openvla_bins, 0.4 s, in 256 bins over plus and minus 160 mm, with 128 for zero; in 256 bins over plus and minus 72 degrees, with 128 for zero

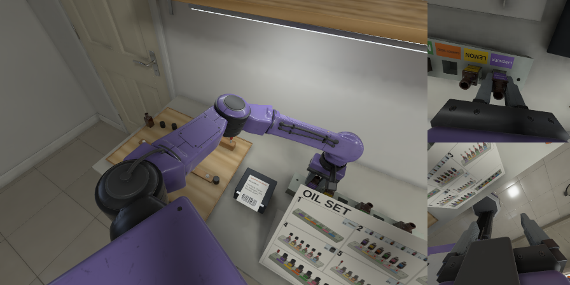R 376 300 132, 0 64 77, 60 61 -51, 94. L 365 146 670, 0 65 76, -83 -42 36, 29. Base. Head 53 50. Camera 1536, 0 -64 -77

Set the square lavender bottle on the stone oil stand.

128 128 128 128 128 128 255 127 132 133 128 128 128 54 128 128 128 128 128
